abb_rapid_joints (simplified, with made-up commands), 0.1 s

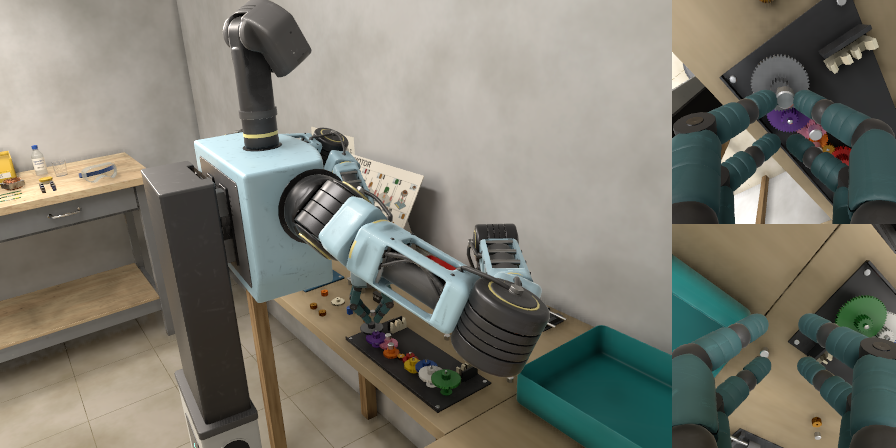R joints 39 70 -57 129 -112 87 99, 356 -257 112, 0 0 -100, -71 70 0, 20, tips 19 -19 131, 19 18 131, -19 18 131, -19 -18 131. L joints 82 26 -113 127 -112 74 77, 274 46 75, 0 0 -100, 87 -49 0, 10, tips 19 14 130, 19 -12 130, -19 -10 130, -19 10 129. Torso joints 799. Base. Camera -250 -930 727, 39 85 -36, 89 -45 -8
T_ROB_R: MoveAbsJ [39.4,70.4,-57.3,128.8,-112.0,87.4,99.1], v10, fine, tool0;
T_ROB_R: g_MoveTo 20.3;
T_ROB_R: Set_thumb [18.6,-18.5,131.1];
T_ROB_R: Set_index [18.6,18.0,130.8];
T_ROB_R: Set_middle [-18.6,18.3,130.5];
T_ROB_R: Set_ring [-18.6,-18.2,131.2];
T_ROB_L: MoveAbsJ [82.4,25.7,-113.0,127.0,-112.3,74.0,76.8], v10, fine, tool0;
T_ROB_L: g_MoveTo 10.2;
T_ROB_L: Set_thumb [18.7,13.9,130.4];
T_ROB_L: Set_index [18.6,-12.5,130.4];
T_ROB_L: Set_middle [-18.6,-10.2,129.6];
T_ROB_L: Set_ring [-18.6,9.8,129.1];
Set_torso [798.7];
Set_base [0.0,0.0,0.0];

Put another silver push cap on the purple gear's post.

T_ROB_R: MoveAbsJ [39.4,70.4,-57.3,128.8,-112.1,87.3,99.1], v10, fine, tool0;
T_ROB_R: g_MoveTo 20.2;
T_ROB_R: Set_thumb [18.6,-18.1,130.9];
T_ROB_R: Set_index [18.6,18.1,130.8];
T_ROB_R: Set_middle [-18.6,18.1,130.2];
T_ROB_R: Set_ring [-18.6,-18.1,131.3];
T_ROB_L: MoveAbsJ [80.1,16.7,-111.9,122.6,-112.2,74.8,81.2], v400, fine, tool0;
T_ROB_L: g_MoveTo 0.0;
T_ROB_L: Set_thumb [18.7,12.2,129.9];
T_ROB_L: Set_index [18.6,-9.6,129.2];
T_ROB_L: Set_middle [-18.6,-9.9,129.4];
T_ROB_L: Set_ring [-18.6,9.5,129.0];
Set_base [0.0,0.1,0.0];
